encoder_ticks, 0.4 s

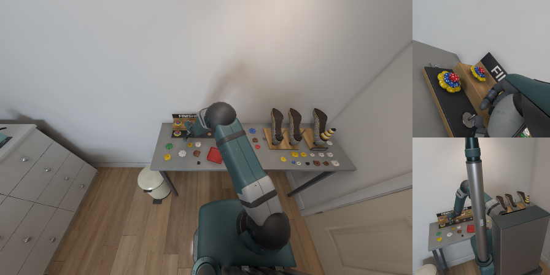R joints -26 57 93 -22 -2, 662 308 33, 25 9 -96, 85 45 26, 5, tips 18 32 107, 18 62 108, 6 43 73. Torso joints 657. Base. Camera 15 174 802, 61 1 -79, 1 -100 0
1753,2696,3110,1793,2020,5,18,32,107,18,62,108,6,43,73,657,0,0,2048

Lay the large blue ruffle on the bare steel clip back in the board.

1757,2677,3119,1803,2021,6,18,32,107,18,61,107,6,43,74,657,0,0,2048
